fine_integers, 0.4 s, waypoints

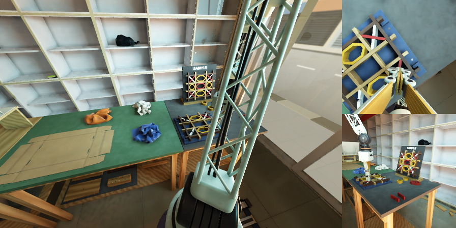R 206 -548 68, 0 0 -100, -98 -19 0, 0. Base. Camera 37 145 651, 52 -59 -61, -75 -66 0
20593,-54800,6808,-24226,19998,-24,0,0,0,0

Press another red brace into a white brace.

20600,-54822,5370,-24229,20007,-39,0,22,-9,0
